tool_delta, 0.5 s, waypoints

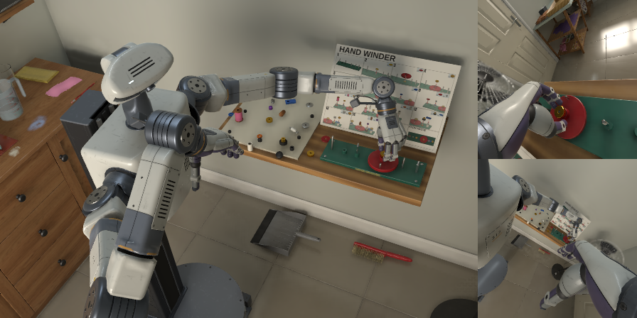R -127 729 722, -1 100 0, 53 0 85, 96, tips 15 -12 123, 21 106 124, 4 106 125, -13 107 122, -28 104 102. L 386 1128 1136, -1 100 1, -21 -1 98, 32, tips 15 -23 125, 24 -70 125, 6 -70 125, -10 -40 66, -22 -39 60. Base. Camera 1186, -6 70 71, 100 9 0

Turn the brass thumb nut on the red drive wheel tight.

R500500500 L502499499501500400499t500500500i500500500m500500500r500500500l500500500 B500500500
